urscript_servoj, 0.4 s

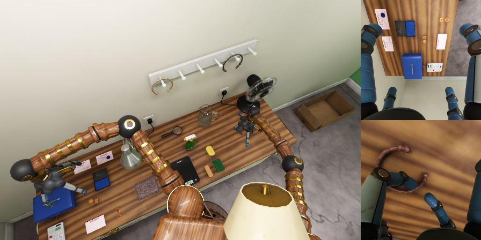R joints 7 73 -86 51 74 -83 -70, 832 8 949, -1 0 -100, -42 91 0, 27, tips 0 -24 163, 145 0 159, 0 23 163, -146 0 157. L joints 54 112 82 91 -112 -97 -58, -33 849 1378, 0 0 -100, 0 -100 0, 195, tips 0 110 179, 110 0 179, 0 -110 179, -110 0 179. Torso joints 444. Camera 23 233 2357, 44 18 -88, 36 -93 -1
servoj([0.1215, 1.2789, -1.4951, 0.8948, 1.2958, -1.4508, -1.2223]) # right
rq_move(219) # right
set_thumb([0.000, -0.024, 0.163]) # right
set_index([0.145, 0.000, 0.159]) # right
set_middle([0.000, 0.023, 0.163]) # right
set_ring([-0.146, 0.000, 0.157]) # right
servoj([0.9448, 1.9505, 1.4236, 1.5923, -1.9546, -1.6996, -1.0192]) # left
rq_move(0) # left
set_thumb([0.000, 0.110, 0.179]) # left
set_index([0.110, 0.000, 0.179]) # left
set_middle([0.000, -0.110, 0.179]) # left
set_ring([-0.110, 0.000, 0.179]) # left
set_torso([0.444])

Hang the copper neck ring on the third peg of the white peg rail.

servoj([0.0084, 1.2474, -1.4701, 0.6860, 1.2860, -1.3797, -1.3054]) # right
set_index([0.146, 0.000, 0.158]) # right
set_middle([0.000, 0.024, 0.162]) # right
set_ring([-0.145, 0.000, 0.158]) # right
servoj([0.9436, 1.9521, 1.4217, 1.5963, -1.9561, -1.6999, -1.0229]) # left
